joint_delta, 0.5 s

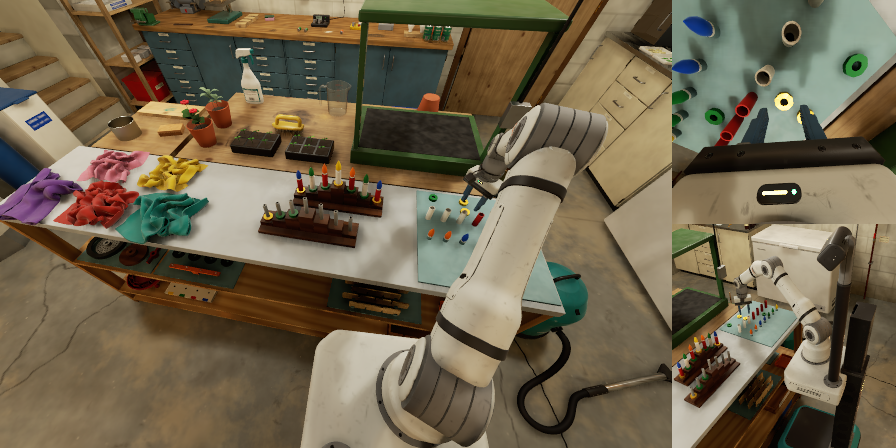R joints 22 49 79 0 52 -150, 652 -245 65, 0 0 -100, 80 61 0, 46. Torso joints 562. Base. Camera -1 159 707, 62 7 -79, 11 -99 0

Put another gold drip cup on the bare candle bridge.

R500523504500473500500 B500500500
